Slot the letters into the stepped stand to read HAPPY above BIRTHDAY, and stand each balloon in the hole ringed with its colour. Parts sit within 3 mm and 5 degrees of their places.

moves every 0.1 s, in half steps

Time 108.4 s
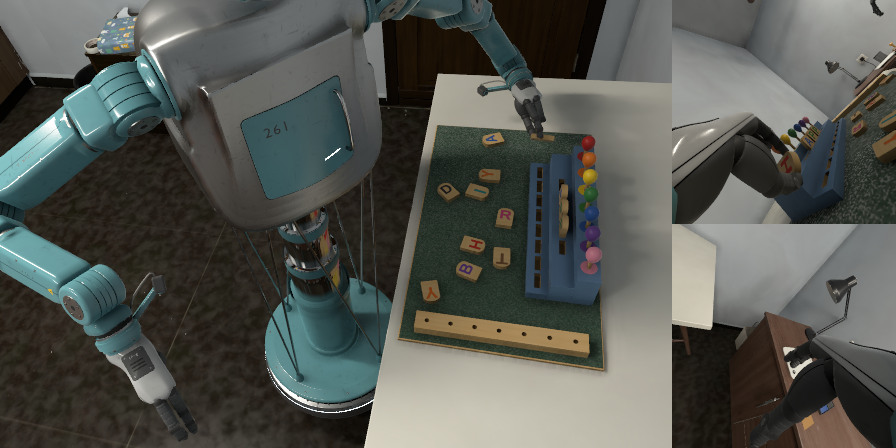C551 R408711340500600500553500415096t515488623i521606624m504606625e334658401 L590744508521565427488576564019t515477624i515431625m507455563e544674543

L500486470457450537500m500500501e475496523
L500486470457450537500i500506499
L500486468457450537500t500493499i501507499
L498488467459450537500t500492499i501509499
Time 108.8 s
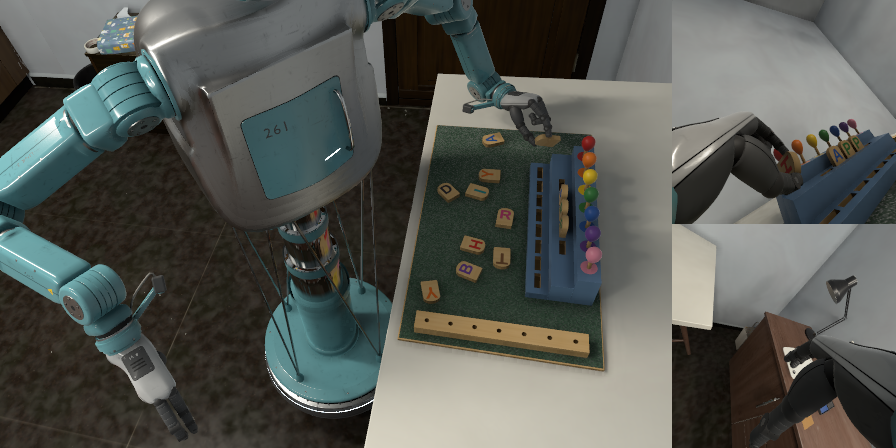C551 R408711340500600500553500415096t515488623i521606624m504606625e335658401 L591741503532550420454582533019t515477624i515430625m507455564e539674548

L498490467459450535500t501490498i502510498m500500499
L498492466459450535500t501489498i502511498
L498492466457450537500t501490498i502509498
L501492464457450537500t501489498i501511498e461522503
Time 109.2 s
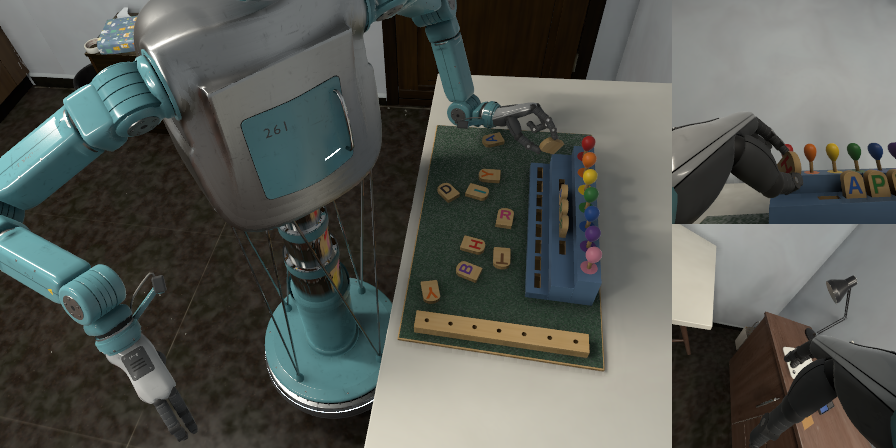C551 R408711340500600500553500415096t515488623i521606624m504606625e335658401 L591738495552535422428567482019t515477624i516431626m507455563e531677551

L501494464459450537500t501487497i501512497
L501496464459450537500
L501496464459450537500
L503498464457450535500
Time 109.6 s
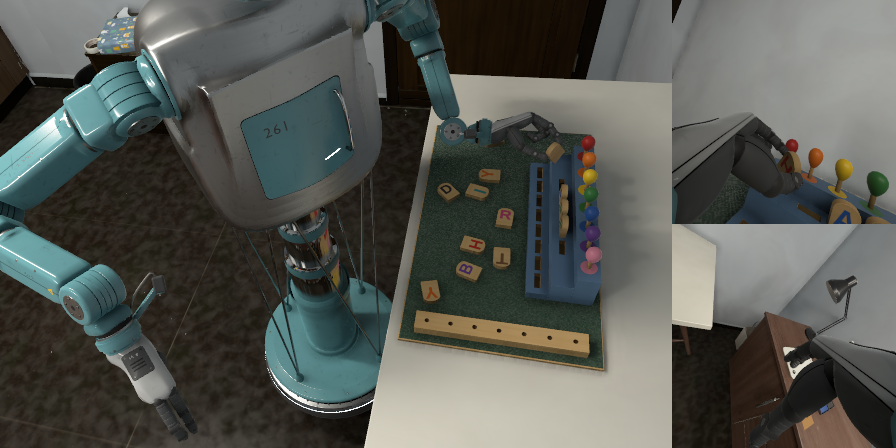C551 R408711340500600500553500415096t515488623i521606624m504606625e335658401 L592736488570529435429536439019t515477624i515431625m507455563e521684549

L505500464457452535500e463550461
L507504465459452537500e470552452
L506506467459450537500e475552442
L508510469459452537500
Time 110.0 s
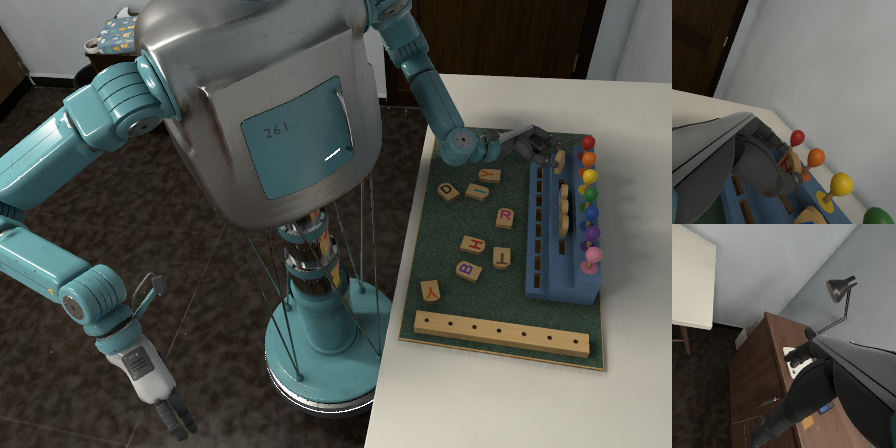C551 R408711340500600500553500415096t515488623i521606624m504606625e335658401 L594737481583531453452497412018t515477624i515431625m507455563e514695539

L510514471461456533500
L511522477473468525500t501492498i501508498
L512524483484480514500t501495499i501504499
L509518493493490507500m500500501
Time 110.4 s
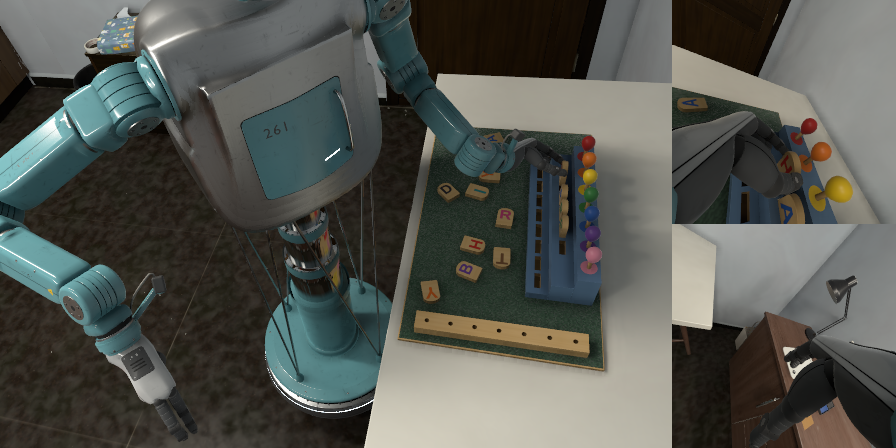C551 R408711340500600500553500415096t515488623i521606624m504606625e334658401 L597741477586538466477471407019t515477624i515430625m507455563e513702527

L504506499i500505499
hold
hold
L500500500
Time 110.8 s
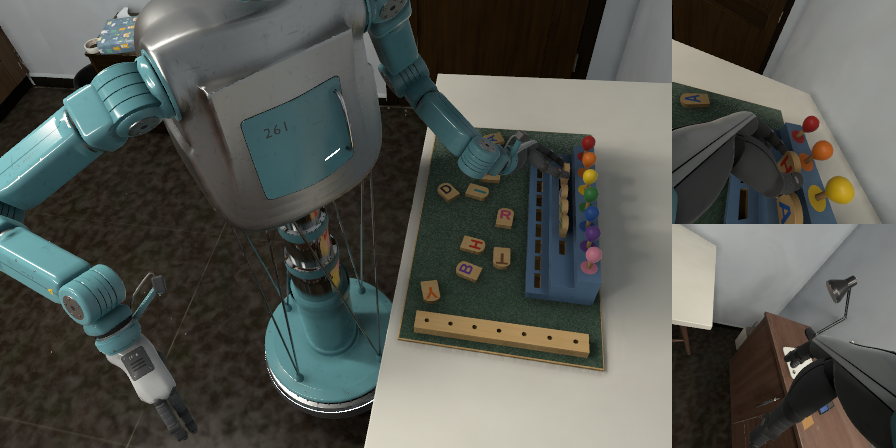C551 R408711340500600500553500415096t515488623i521606624m504606625e334658401 L597742477586539467478470407019t516477624i515430625m507455564e513702526

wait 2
L500502500502500500500
L498506500508500501500
L498508500508500501500
L500508500
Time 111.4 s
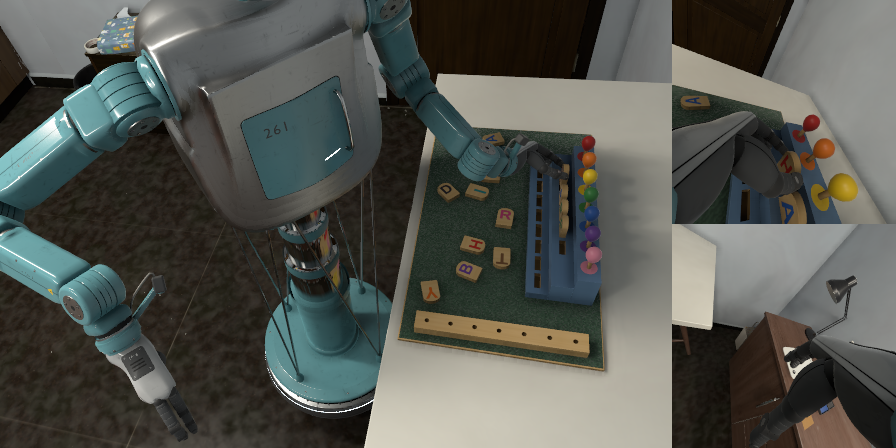C551 R408711340500600500553500415096t515488623i521606624m504606625e334658401 L597743477586540469479473406019t516477624i515430625m507455564e513703525

L500506500502498500500
L500504502
L500504500506500499500
L500508498512500498500
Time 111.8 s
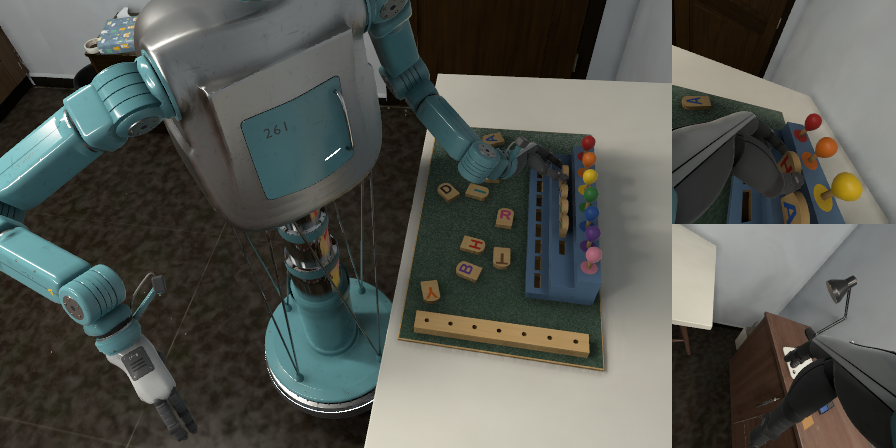C551 R408711340500600500553500415096t515488623i521606624m504606625e334658401 L597744477586541470479475405019t516477624i515430625m507455564e513703524

L499510494513500496500
L499512494508500497500t499495499m500500501
L500508498
hold
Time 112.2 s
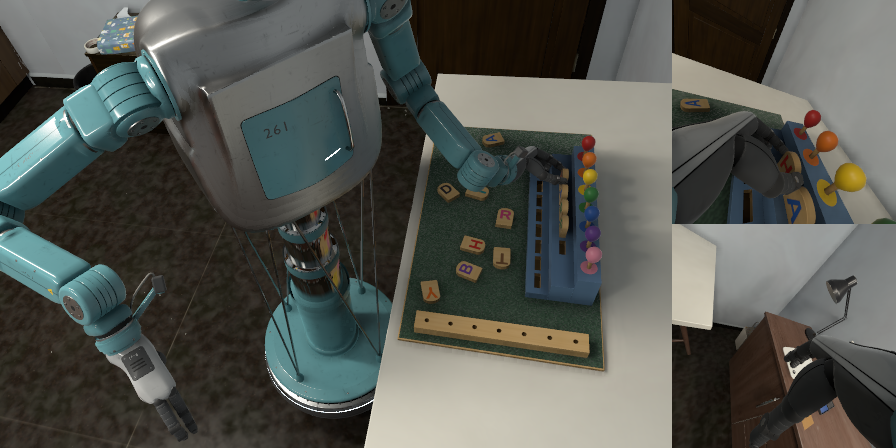C551 R408711340500600500553500415096t515488623i521606624m504606625e335658401 L597746476587541473479482404019t516477624i515430625m507455565e514704522

hold
hold
hold
Lt500497500i501503500
L500502502t500499500i500501500
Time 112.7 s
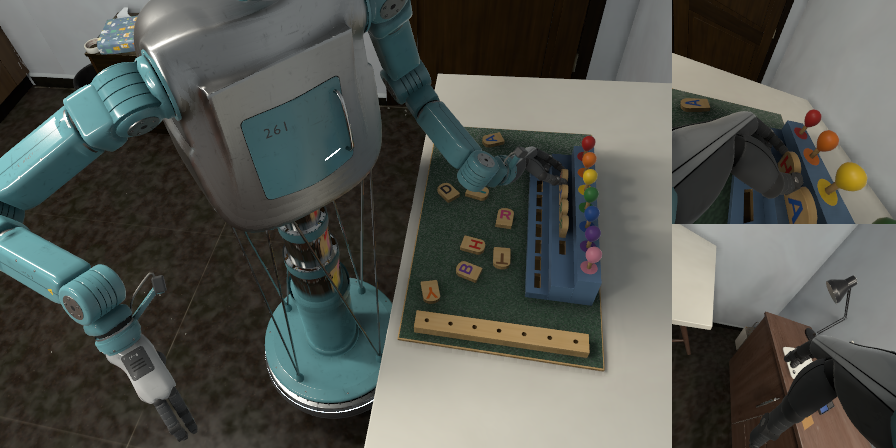C551 R408711340500600500553500415096t515488623i521606624m504606625e334658401 L597746476587541473479482404020t515477624i515430625m507455565e514704522

L501500504t500501500i500499500
L499496504t500501500i500498500
L491482505t500502500
L480468501504504503500i500498500
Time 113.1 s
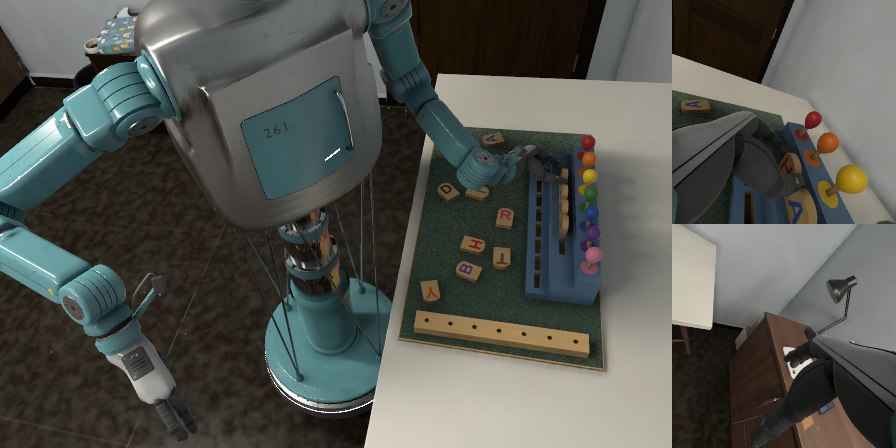C551 R408711340500600500553500415096t515488623i521606624m504606625e334658401 L596745477587541473479482404022t516479624i515428626m507455565e513704523

L461466487519518511500t500501500i500498500m500500501e500486532
L446474469536534519500m500501505
L428486448545546524500m500501507
L416494433549548525500
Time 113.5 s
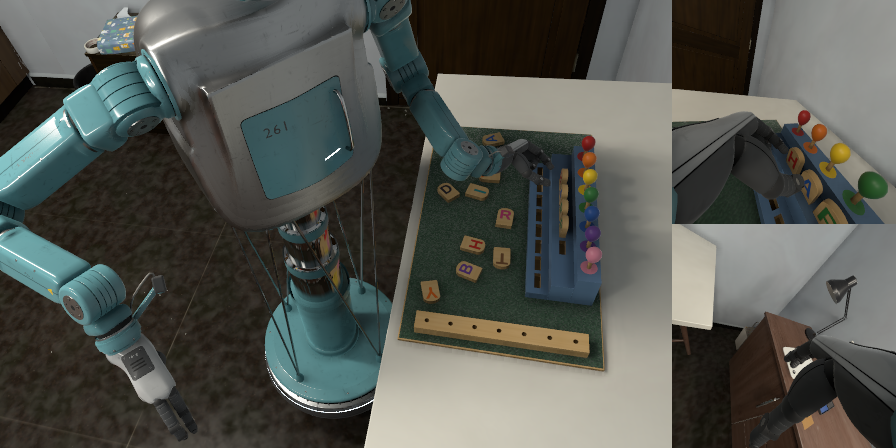C551 R408711340500600500553500415096t515488623i521606624m504606625e334658401 L585740471575557466460498408023t516480624i515426626m507456569e513701529

L407502423549548525500m499500504
L408508419547546524500e508512469
L410512420545544524500m500500502e498518457
L412514420543544524500e471524446
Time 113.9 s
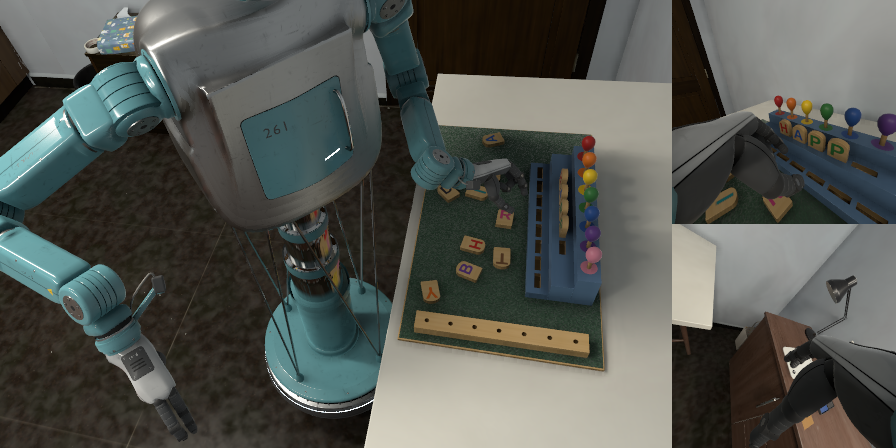C551 R408711340500600500553500415096t515488623i521606624m504606625e335658401 L565742454552580469432517429024t516480624i515426626m506457573e514703523

L410516418541542524500m500500501e448528437
L408516415541542524500e457524428
L410520416543542524500
L412522416543544524500
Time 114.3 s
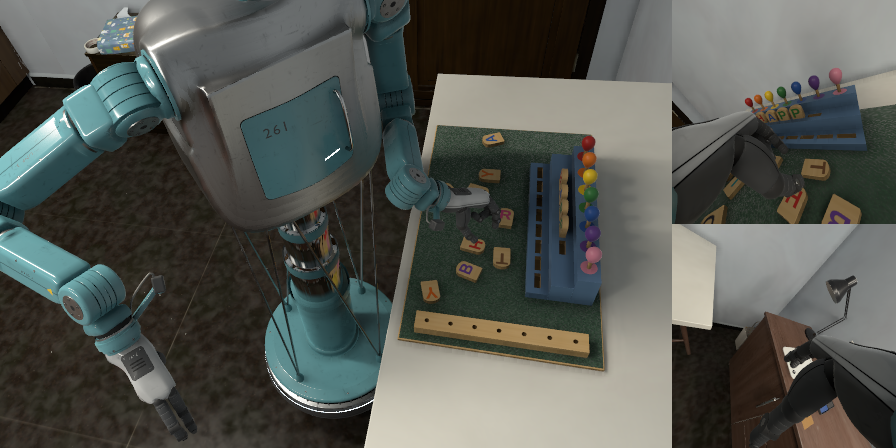C551 R408711340500600500553500415096t515488623i521606624m504606625e334658401 L546746438529594484411520459024t516480624i515426626m506457574e506708508

L412526416543544524500
L410528416545544526500
L414530418545544526500
L423532423543544524500e499488403
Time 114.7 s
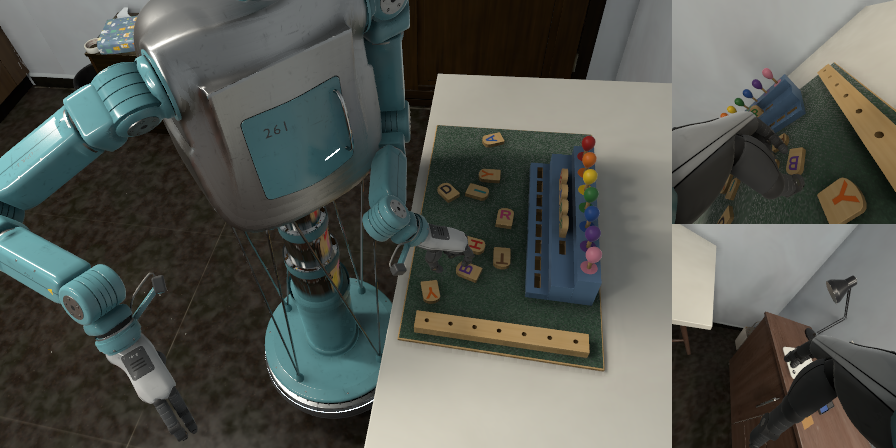C551 R408711340500600500553500415096t515488623i521606624m504606625e335658401 L527752421511599509401511494024t516480624i515426626m506457574e502709488

L443532442534534519500e514486421
L464528465522522513500e519486446
L482518484511510508500e512492473
L493506495501504504500
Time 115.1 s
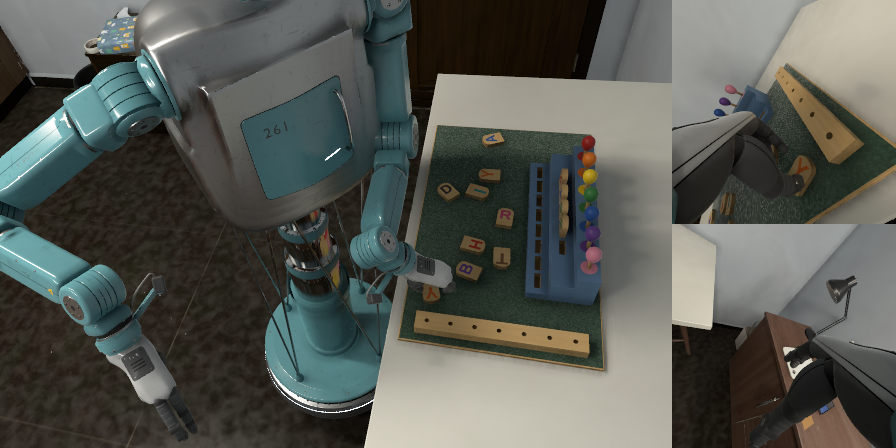C551 R408711340500600500553500415096t515488623i521606624m504606625e335658401 L518758413504596526401501513024t516480624i515426626m506457574e505706476

hold
hold
L502502500
hold
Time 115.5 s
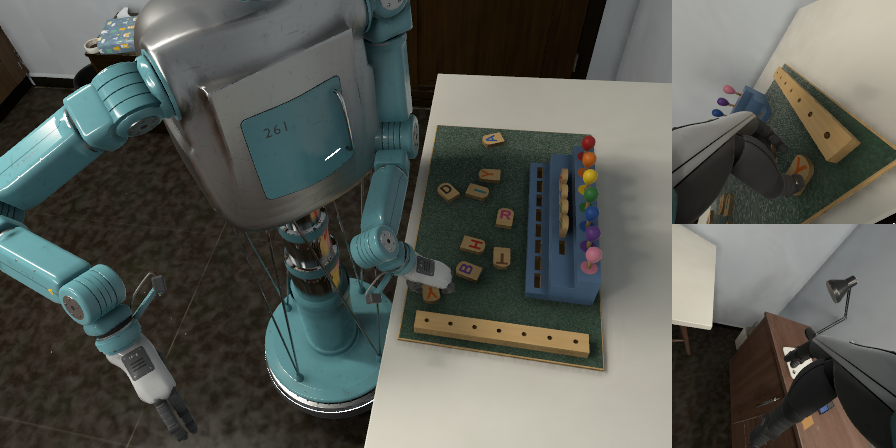C551 R408711340500600500553500415096t515488623i521606624m504606625e334658401 L518758413503597525401500513024t516480624i515426626m506457574e505706476

hold
hold
L500512500502502500500t499503500i500498500
L500526500e506498497
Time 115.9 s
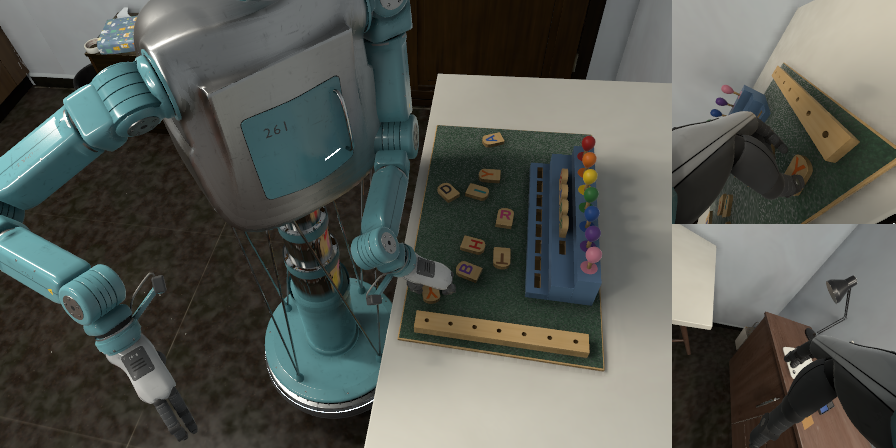C551 R408711340500600500553500415096t515488623i521606624m504606625e334658401 L518760413504596526401500514025t515481624i515425626m506457574e505706476

L498530500e507498495
L500526500t500501500
L500514500
hold
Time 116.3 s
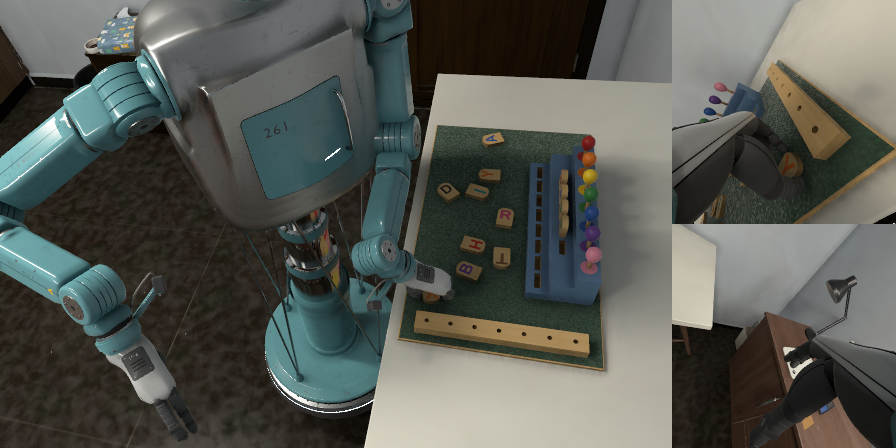C551 R408711340500600500553500415096t515488623i521606624m504606625e335658401 L518764413504596526401500514027t515482624i515424626m506457574e506706475

hold
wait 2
L500502500t500495500i500506500
hold
hold
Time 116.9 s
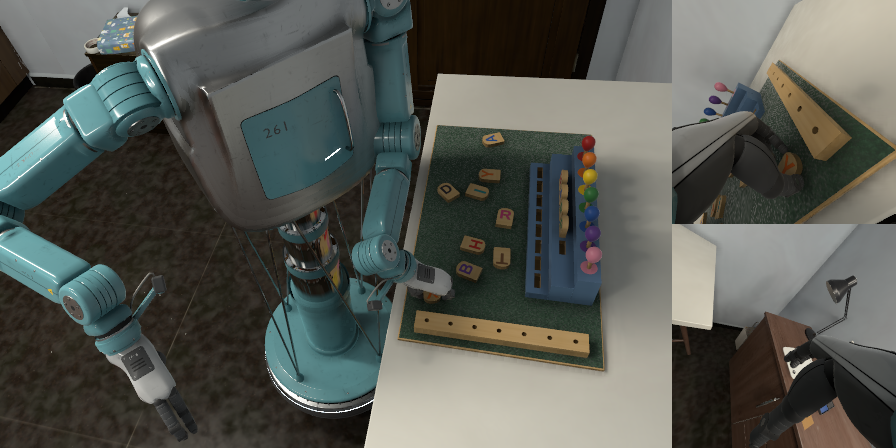C551 R408711340500600500553500415096t515488623i521606624m504606625e335658401 L518764413504596526401500514022t515479624i515426626m506457574e506706475

Lt500496500i500507499
Li500507499
Lt500497500i500504499
Li501505499
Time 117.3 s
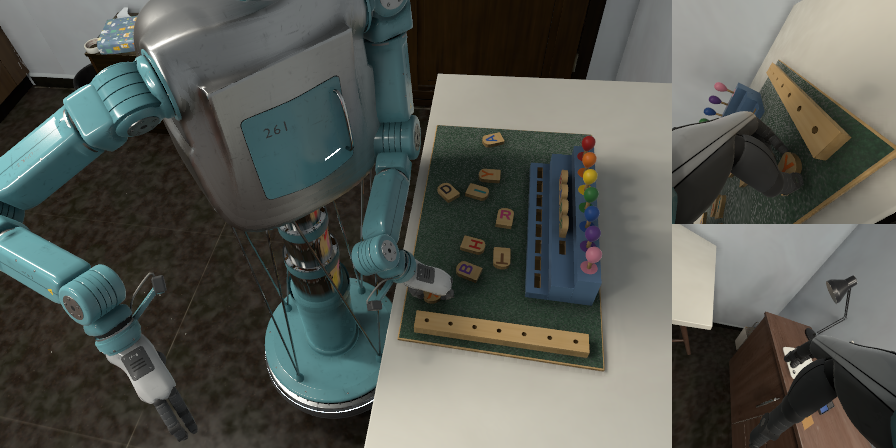C551 R408711340500600500553500415096t515488623i521606624m504606625e335658401 L518764413504596526401500514019t515477624i514429626m506457574e506706475

L500500500t501492498i502510498m500500497
L500484500t501488497i502514497
L502464502496498497500t501490498i501512498m500500497
L517442508482488484500t501494499i501507499m500500497e490508527
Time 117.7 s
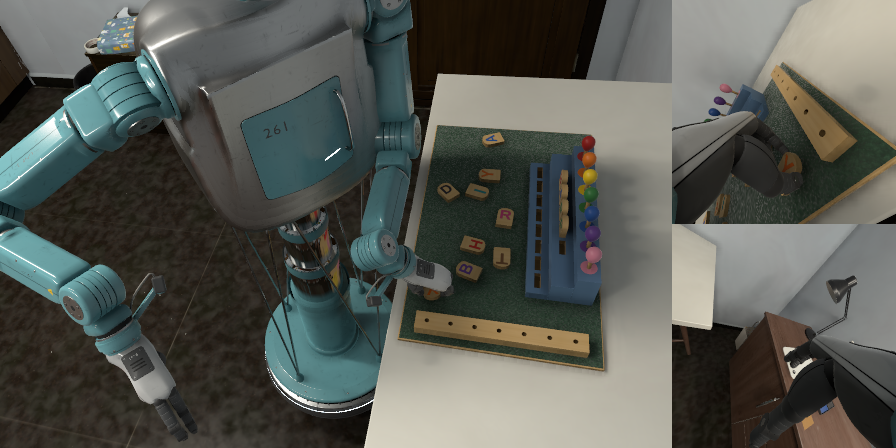C551 R408711340500600500553500415096t515488623i521606624m504606625e334658401 L519759413505597524401502513018t515477624i515430625m506457571e506706476

L534432517468476470500t500496499i500505499m500500497e491510541
L553434523459468460500t501495499i501506499m500500497
L569442527455464458500t501493499i501507499m500500497
L579452530453464458500t501491498i501508498m500500497
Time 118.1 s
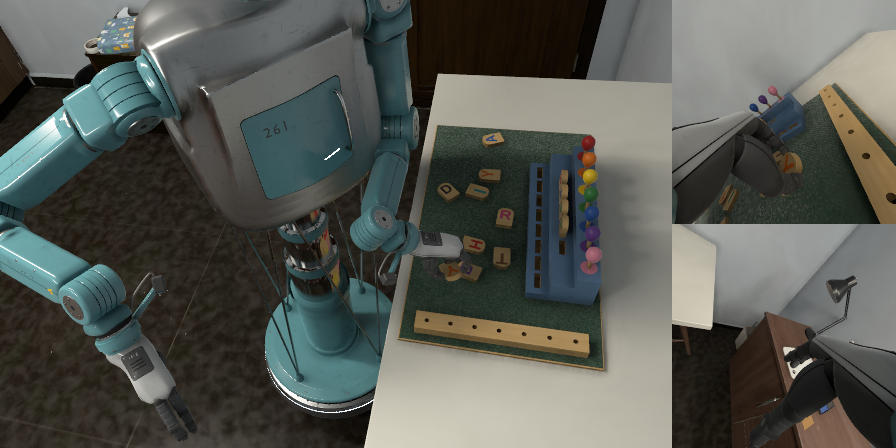C551 R408711340500600500553500415096t515488623i521606624m504606625e334658401 L531746417529596499405528486019t516477624i515430626m506457567e506708485

L585460531453464456500t501490498i501509498m500500497
L589468530453466456500t501489498i501511498m500500497
L591474530453466456500t500488497i501512497m500499498e528500520
L595480529453464456500e529498508
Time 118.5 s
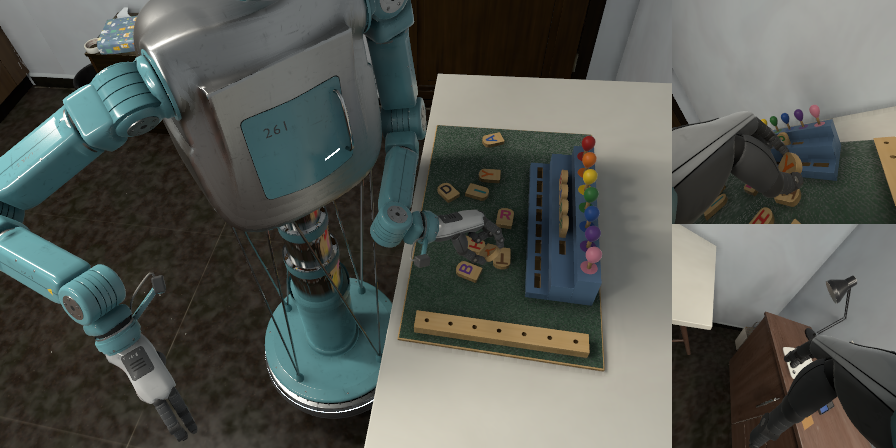C551 R408711340500600500553500415096t515488623i521606624m504606625e334658401 L550739423559578481425545452018t515477624i515431625m506456564e510709491

L595484527453464458500t501486497i502513497m500499499e525496495
L594492524455466458500i502513497e520494484
L590498524455466460500t501488498i501511498e518494472
L586506519457468462500t501492499i500508499e518492458
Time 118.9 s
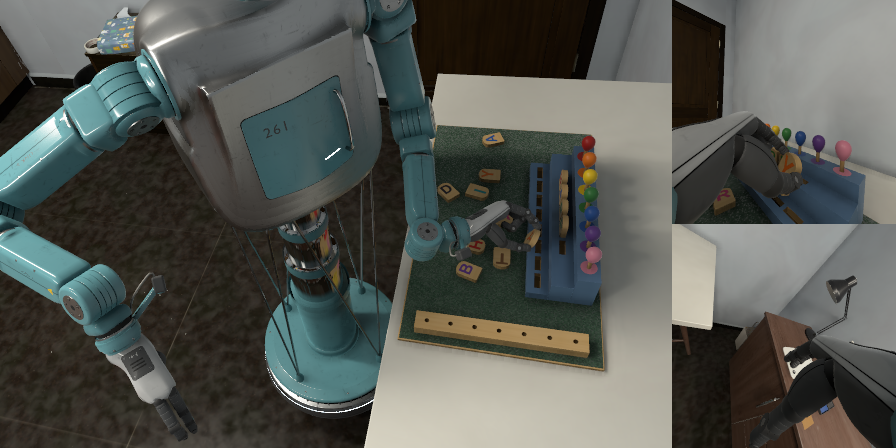C551 R408711340500600500553500415096t515488623i521606624m504606625e334658401 L568736427582553478451544425019t515477624i515431625m506455563e515708489

L579514516460470465500t501494499i501506499
L565520511468476470500t501492499i501508498
L552524507473480476500t501490498i502510498
L536524503482488486500t501489498i501511498
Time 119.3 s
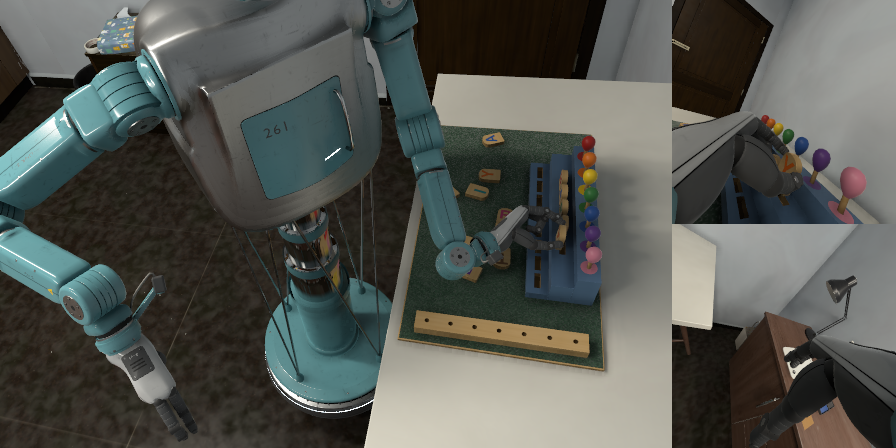C551 R408711340500600500553500415096t515488623i521606624m504606625e335658401 L584740430595526485477531408019t515477624i515431626m506455563e518705477

L524524501493494493500t501487497i501512497
L512516502t501489498i501510498
Lt501493499i501506499
Lt501494499m500500501
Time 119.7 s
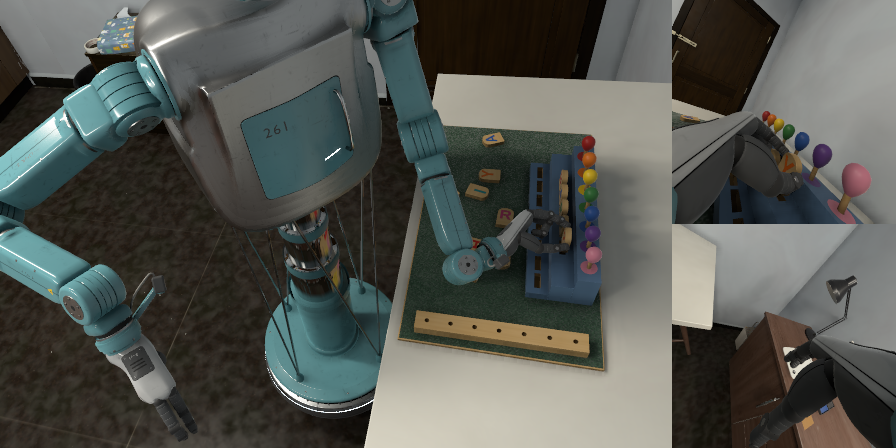C551 R408711340500600500553500415096t515488623i521606624m504606625e335658401 L586742431596524486478530407019t515477624i515430626m506455563e519703471

hold
Lm500500502
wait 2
L498502500
L498504500504498503500
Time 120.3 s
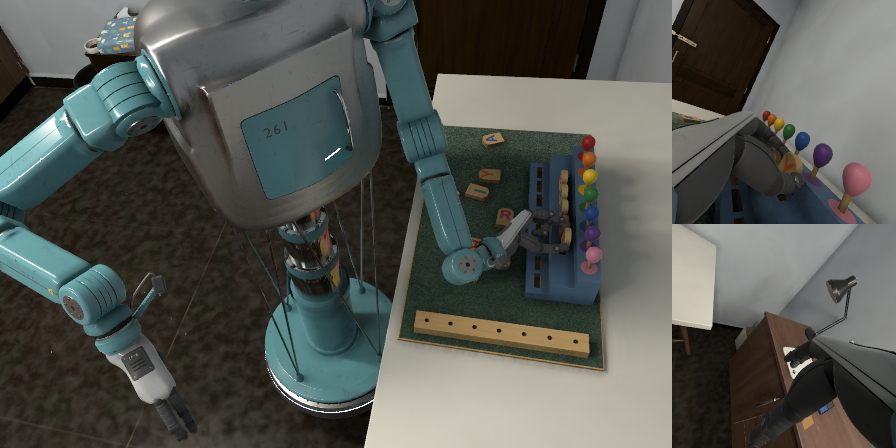C551 R408711340500600500553500415096t515488623i521606624m504606625e335658401 L586743431596525486478531407019t516477624i515430626m506455565e519703471

L498506500
L498508500
L498508500
L500504498498500500500
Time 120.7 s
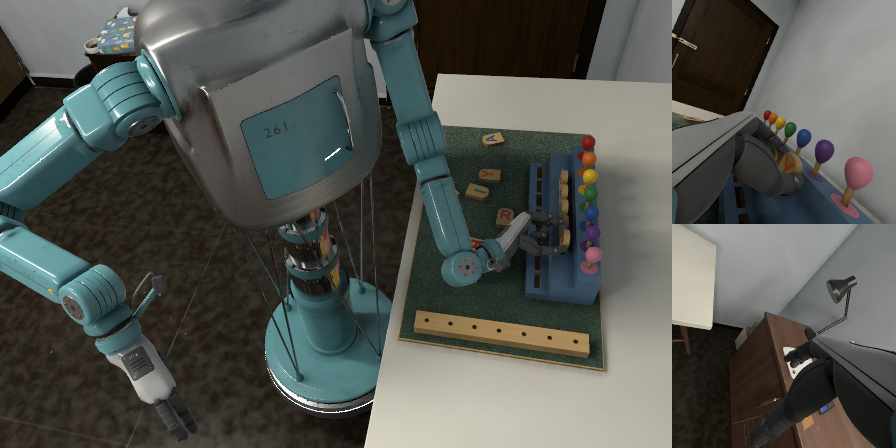C551 R408711340500600500553500415096t515488623i521606624m504606625e335658401 L586744431596526487479532408019t516477624i515430626m506455565e518702469

L500504500494500501500
L502506502490500503500
L501510506487500504500
L501512506
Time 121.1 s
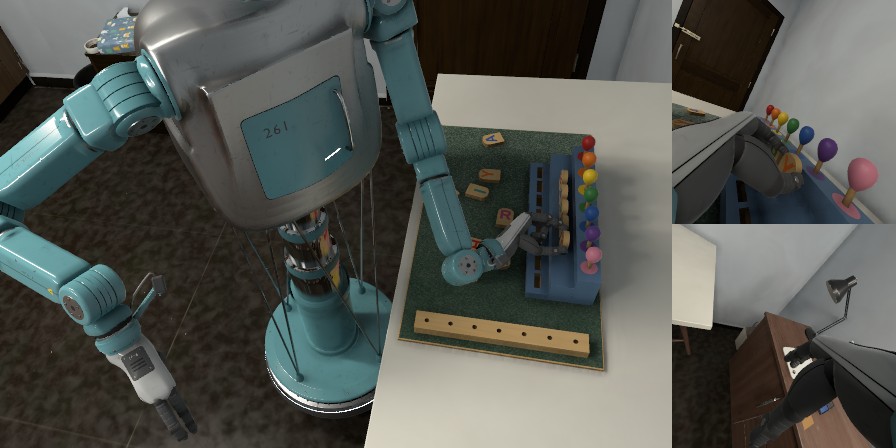C551 R408711340500600500553500415096t515488623i521606624m504606625e335658401 L586745431595527485478525406019t516477624i515430626m506455565e518703470

L499510504
hold
hold
hold
L500500498t500496499i501504499
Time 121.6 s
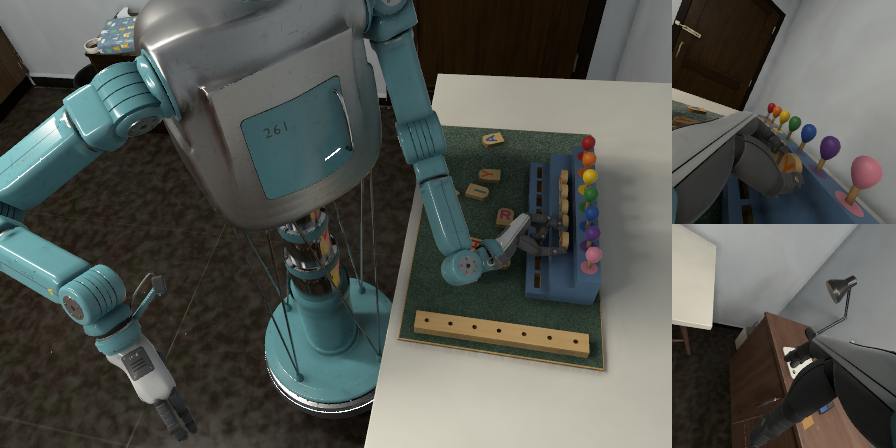C551 R408711340500600500553500415096t515488623i521606624m504606625e334658401 L586746431595527485478524406019t516477624i515430626m506455565e518703470

Lt500499500i500501500
L501500496t500501500i500499500
L498498498t500502500i500498500
L494488499t500502500i500498500
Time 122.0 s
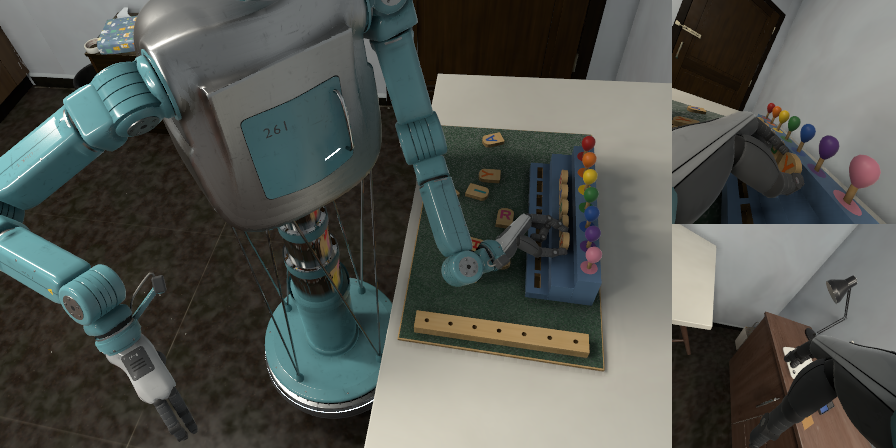C551 R408711340500600500553500415096t515488623i521606624m504606625e335658401 L586746431595527485478524405022t516478624i515429626m506455565e518702469

L487478504t500503500i500498500
L482470516499498506500t500501500i500497500m500501503
L475470533496498512500m500501505e496522574
L467480564495498520500i500499500m500500506e493522600
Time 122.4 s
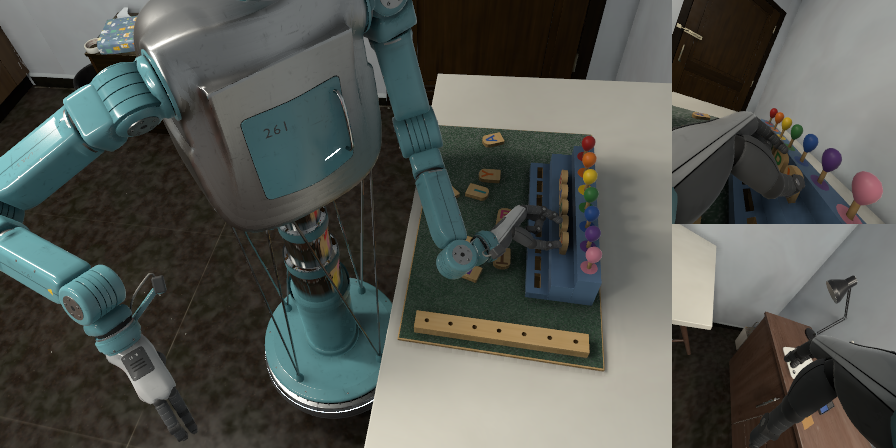C551 R408711340500600500553500415096t515488623i521606624m504606625e335658401 L582741434594531485478522405024t516480624i515426626m506456568e517706479

L464494592497498526500m500500506e487518617
L463506610496496528500e480510624
L462514618494496528500e462502620
L464520620495496526500m500500501e448492616
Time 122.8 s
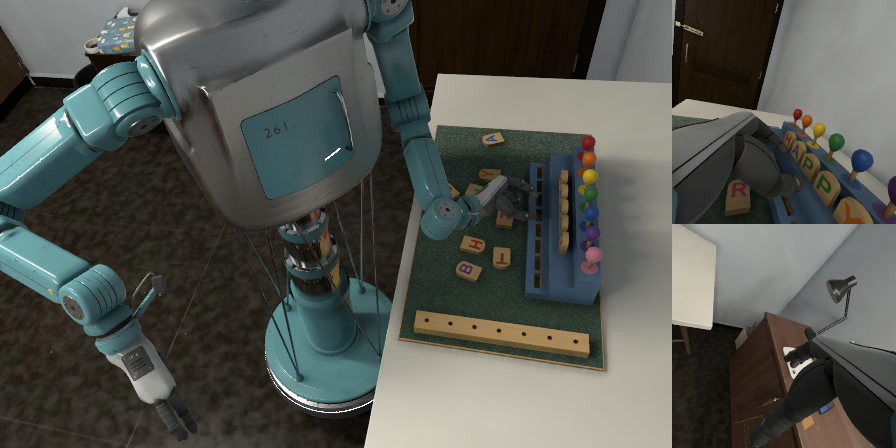C551 R408711340500600500553500415096t515488623i521606624m504606625e334658401 L574743455586548486476515404024t516480624i515425626m506456573e512708505

L466522621495496526500m500500501e449482610
L466528621495496526500e446474602
L468532619497496526500e447466596
L469538615497494526500e460460590
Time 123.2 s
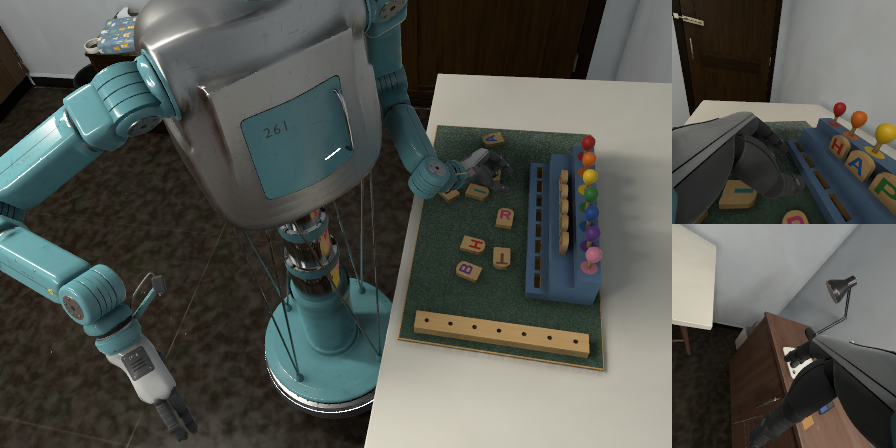C551 R408711340500600500553500415096t515488623i521606624m504606625e334657401 L566749480576563486476506403024t516480624i515425626m506456574e500703527

L472540605497496526500
L481540580497496522500
L489534553498498516500
L493522525499498508500
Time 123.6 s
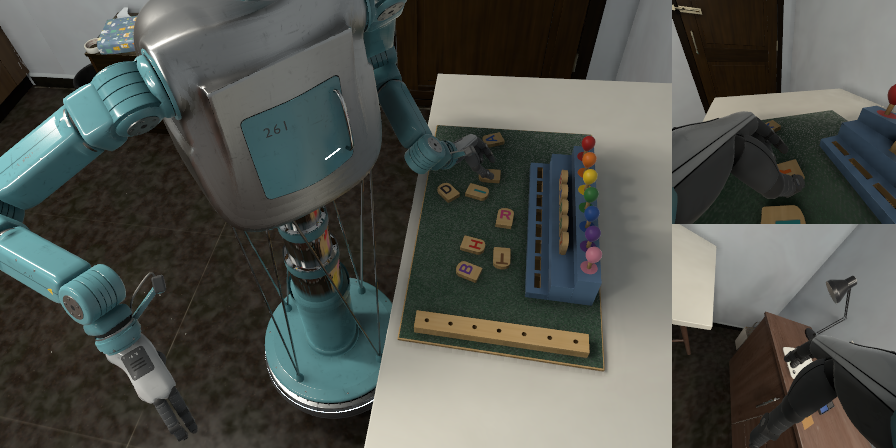C551 R408711340500600500553500415096t515488623i521606624m504606625e334658401 L561757497566574485478500402024t516480624i515425626m506456574e496696539

hold
hold
hold
hold
L500514500t500501500
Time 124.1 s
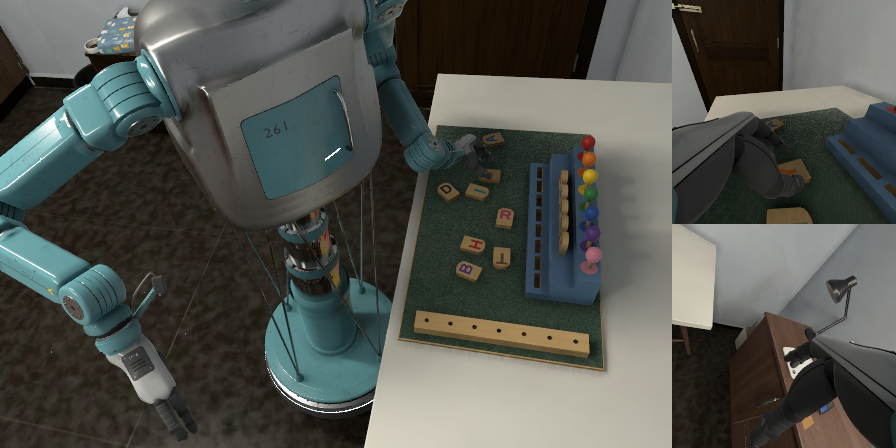C551 R408711340500600500553500415096t515488623i521606624m504606625e334657401 L561758498565574486479500402024t516480624i515425626m506456574e496696539

L500526502
L500530500
L500526500
L500516500
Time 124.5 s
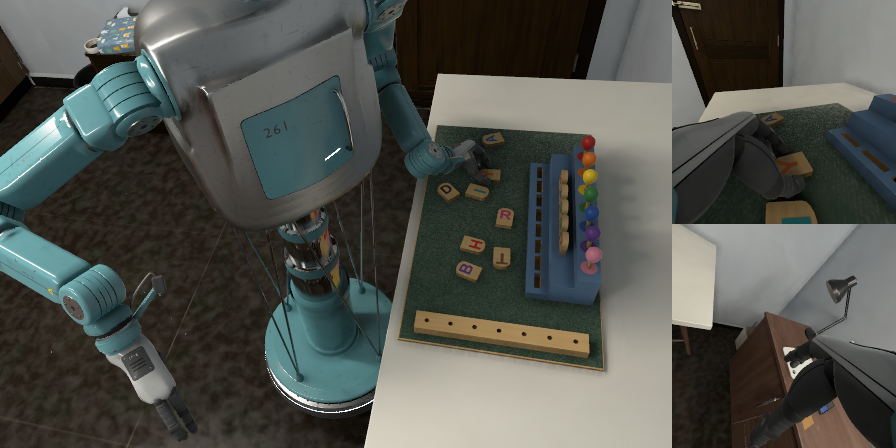C551 R408711340500600500553500415096t515488623i521606624m504606625e334657401 L561763498566574486479500402025t516481624i515425626m506456574e496697537

hold
hold
Li500500499
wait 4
Lt500495500i500503500
L500502500
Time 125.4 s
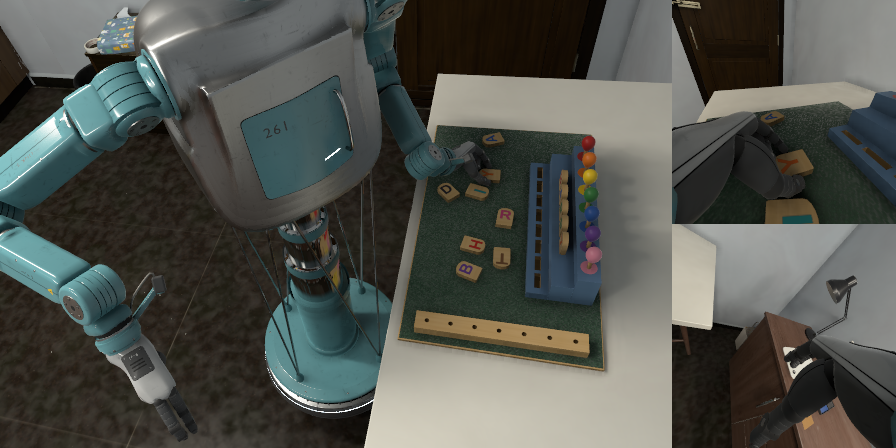C551 R408711340500600500553500415096t515488623i521606624m504606625e334657401 L561764498565574486479500402024t516480624i515426625m506456574e496697537

Li500503500
Lt499496500i500503500
Lt499496500i500503500
Lt499497499i500501500
Lt500492498i501506499m500500498
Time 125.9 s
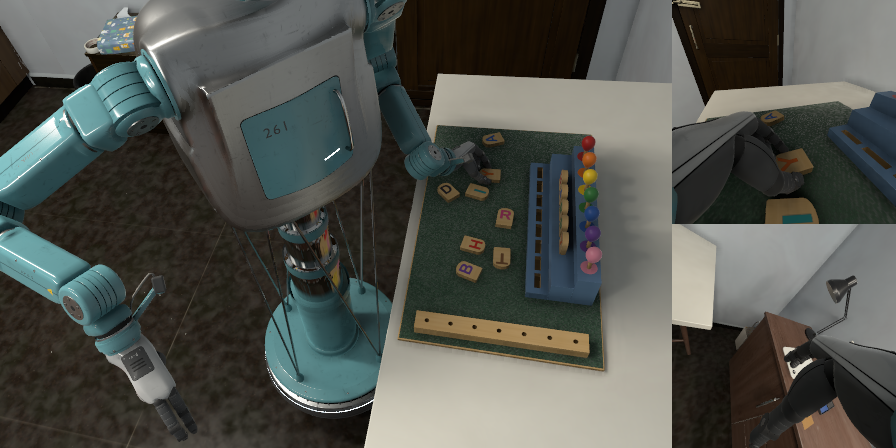C551 R408711340500600500553500415096t515488623i521606624m504606625e334657401 L561764498565574485479500402019t516477624i515428625m506456574e496697537

L500498500t500488497i501511498m500500497
L500482500502502500500t500489498i501510498m500500497
L501464496506506499500t500494499i501506499m500500497
L502454486521522493500t500497499i500504499m500500497
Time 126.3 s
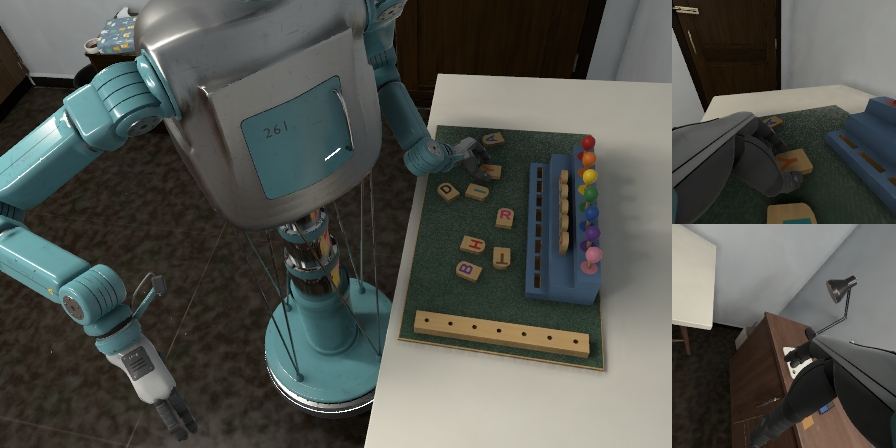C551 R408711340500600500553500415096t515488623i521606624m504606625e335658401 L561759498565574486475503403018t516476624i516429625m506456570e496696538

L502452472536538489500m500500497e529494512
L503456458546548486500m500500497e540498505
L503464446550552484500t500495499m500500497e543502498
L504470438553554483500i501503500m500500497
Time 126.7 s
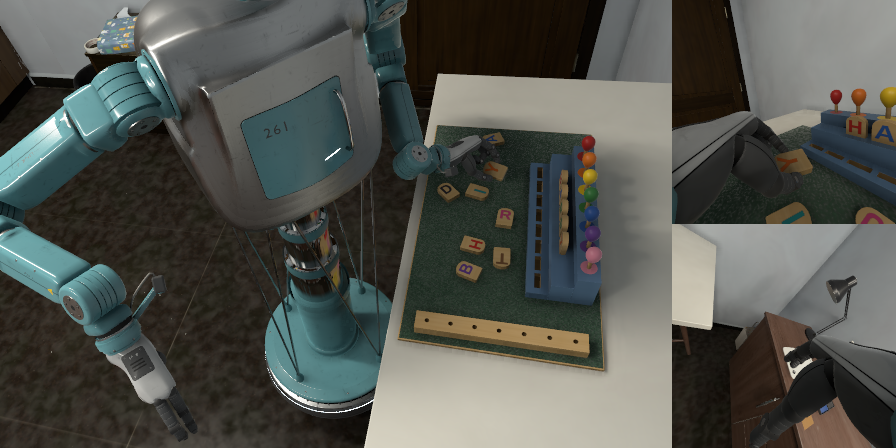C551 R408711340500600500553500415096t515488623i521606624m504606625e334658401 L561751489568573487447537424019t515476624i515429625m506456566e503696539

L505474434553556483500i501504499m500499498
L505478430550556484500t501493499i501506499m500499498
L503482428550554484500t501492499i501507499
L504486424550554484500t501494499i500506499m500500498
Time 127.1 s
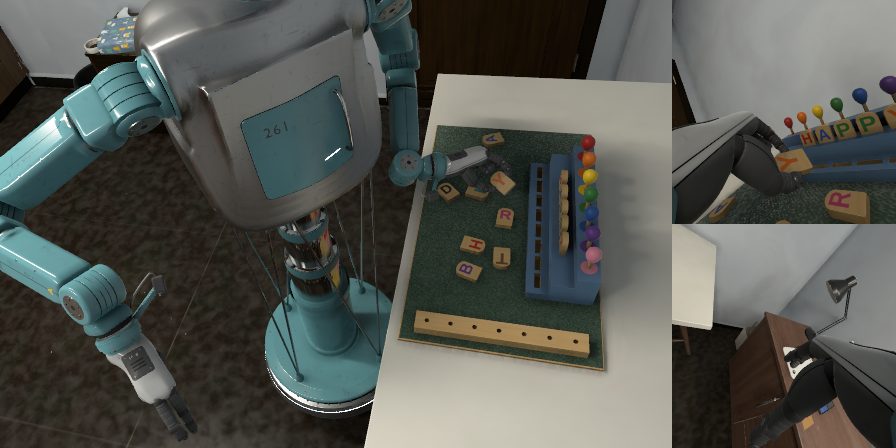C551 R408711340500600500553500415096t515488623i521606624m504606625e334658401 L562746474571569487431565468019t516475624i516429625m506455564e512697537

L506488424552554485500t501496500i500504500m500500499
L506490422552554485500t500495499i500505499
L506492422550554484500t501494499i501507499
L508494422550556484500t500492498i501508498e564486486
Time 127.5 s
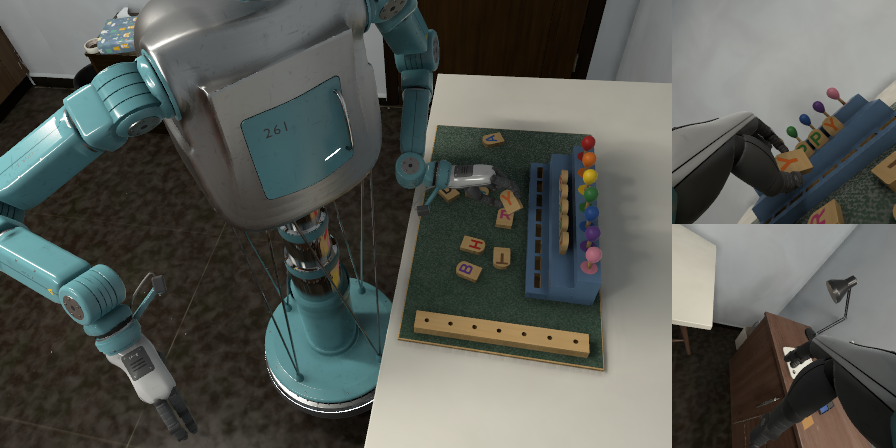C551 R408711340500600500553500415096t515488623i521606624m504606625e334658401 L564744458573567485436574521019t516476624i515429625m506455563e522696534

L508496422552556485500t500491498i501509498e569480485
L508500422552554487500t500489498i501510498
L508502422552554487500t501489498i501511498
L510504423550556486500t501487497i501512497
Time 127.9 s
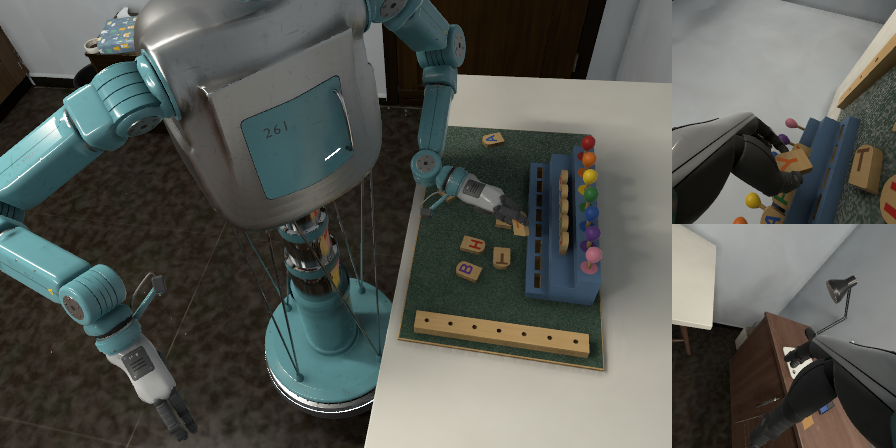C551 R408711340500600500553500415096t515488623i521606624m504606625e335657401 L566744442573566482461562568018t516475624i515429625m506455563e535692530

L512506423550556484500
L512510427552554485500
L513512429552554485500
L515518435550552486500
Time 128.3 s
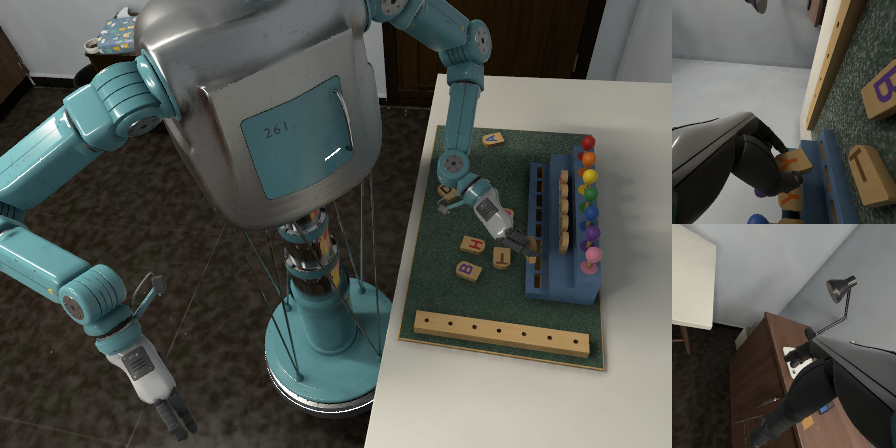C551 R408711340500600500553500415096t515488623i521606624m504606625e335657401 L569747426573565478499533594018t516475624i515430625m506455563e547688524

L515522446546548488500
L515528460533536492500
L516528472521522495500
L510520485510510497500
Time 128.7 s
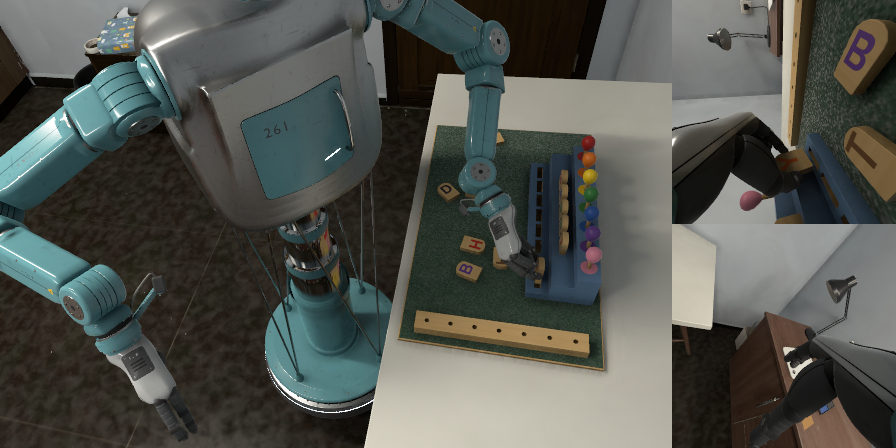C551 R408711340500600500553500415096t515488623i521606624m504606625e335657401 L572752418571566476522512597018t516475624i515430625m506455563e554684515

Lt501490498i502510498
L500502500500502502500t500494499i501506499
Lt500495499i501505499
Lm500500501
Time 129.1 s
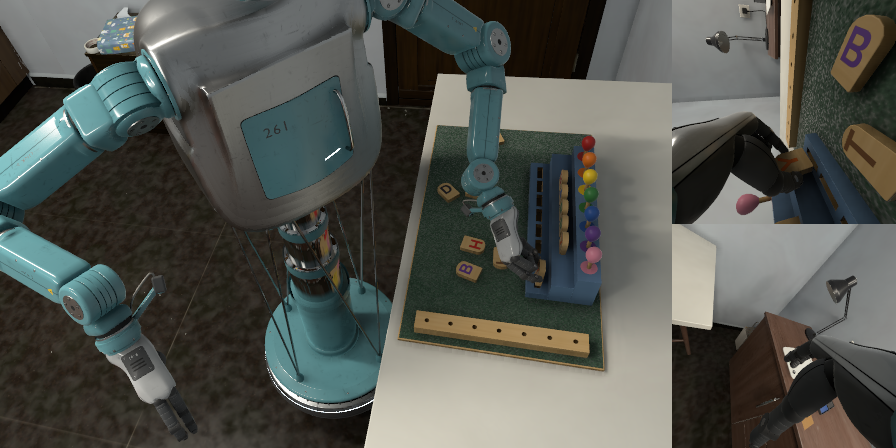C551 R408711340500600500553500415096t515488623i521606624m504606625e334657401 L572753418570567475523511597019t516476624i515429625m506455564e554684514

hold
Lm500500502
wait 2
L500502500500500498500
L498504502
L498506502503500496500
